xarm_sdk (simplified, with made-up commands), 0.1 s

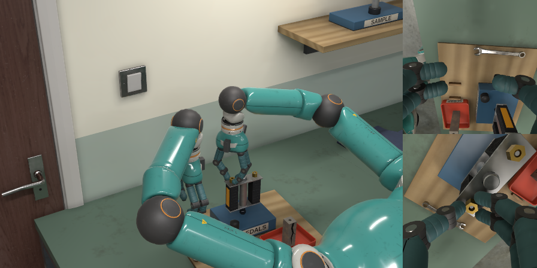R 492 35 1059, -1 1 -100, -91 -42 1, 9, tips 0 -13 146, 12 13 147, -12 13 147. L 438 233 1082, 0 1 -100, 97 -26 0, 46, tips 0 32 129, 12 -31 131, -12 -31 131. Base. Camera -500 986 1962, 67 -57 -49, -65 -76 -1
right.set_servo_cartesian([491.8, 34.7, 1059.3, 179.7, 0.5, -65.0])
right.set_gripper_position(64)
right.move_thumb(0.0, -13.3, 145.8)
right.move_index(11.5, 13.0, 146.6)
right.move_middle(-11.5, 13.4, 147.1)
left.set_servo_cartesian([437.7, 233.3, 1082.1, -179.9, -0.4, 75.1])
left.set_gripper_position(310)
left.move_thumb(0.0, 32.1, 129.2)
left.move_index(11.5, -30.9, 130.8)
left.move_middle(-11.5, -31.1, 131.0)
base.move(0.0, 0.0, 0.0)

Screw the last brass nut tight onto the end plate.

right.set_servo_cartesian([492.8, 35.5, 1057.2, 179.7, 0.6, -60.0])
right.set_gripper_position(18)
right.move_thumb(0.0, -11.8, 145.3)
right.move_index(11.5, 8.1, 146.6)
right.move_middle(-11.5, 7.5, 147.0)
left.set_servo_cartesian([437.7, 233.4, 1082.0, -179.9, -0.4, 75.1])
left.move_thumb(0.0, 32.4, 130.1)
left.move_index(11.5, -31.0, 130.7)
left.move_middle(-11.5, -31.2, 130.9)
base.move(-0.1, -0.1, 0.0)
